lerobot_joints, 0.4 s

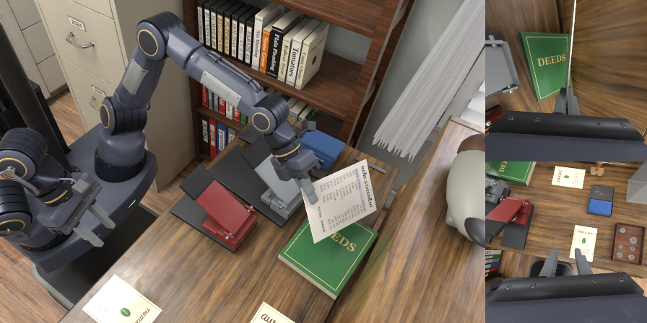R joints -63 -10 -25 109 -31 69 27, 368 -139 213, 42 11 -90, 26 -97 0, 33. L joints -21 29 -24 75 1 36 70, 669 211 171, 66 -12 -74, 71 -23 67, 1. Torso joints 315. Camera 789 -311 907, -33 55 -77, 83 56 4
{"right_j1.pos": -62.8, "right_j2.pos": -10.0, "right_j3.pos": -24.8, "right_j4.pos": 109.5, "right_j5.pos": -31.3, "right_j6.pos": 69.0, "right_j7.pos": 27.0, "right_grip.pos": 30, "left_j1.pos": -21.1, "left_j2.pos": 29.3, "left_j3.pos": -24.1, "left_j4.pos": 75.4, "left_j5.pos": 1.2, "left_j6.pos": 35.7, "left_j7.pos": 70.0, "left_grip.pos": 1, "t1.pos": 315.1}

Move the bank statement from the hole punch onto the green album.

{"right_j1.pos": -62.8, "right_j2.pos": -10.0, "right_j3.pos": -24.8, "right_j4.pos": 109.5, "right_j5.pos": -31.3, "right_j6.pos": 69.0, "right_j7.pos": 27.0, "right_grip.pos": 30, "left_j1.pos": -35.5, "left_j2.pos": 45.5, "left_j3.pos": -39.6, "left_j4.pos": 71.5, "left_j5.pos": -6.2, "left_j6.pos": 28.8, "left_j7.pos": 94.4, "left_grip.pos": 0, "t1.pos": 315.2}
